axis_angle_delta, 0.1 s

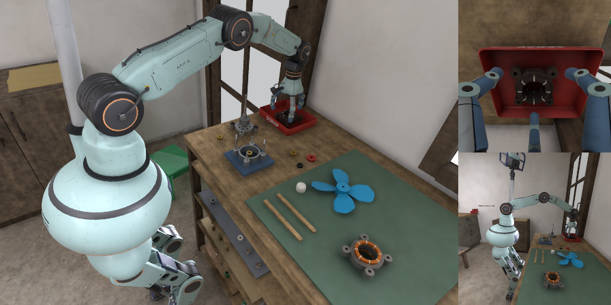R 654 95 57, 1 0 -100, 51 86 0, 112, tips 0 -65 147, 55 31 147, -55 31 147. Base. Camera -101 -642 666, 42 65 -63, 85 -53 1

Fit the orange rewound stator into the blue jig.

position: -0.4 -0.8 5.1; rotation: -0.15 0.99 -0.07 0.1; gripper: 11.4; thumb: 0.0 0.0 0.0; index: 0.2 0.1 0.0; middle: -0.1 0.1 0.0
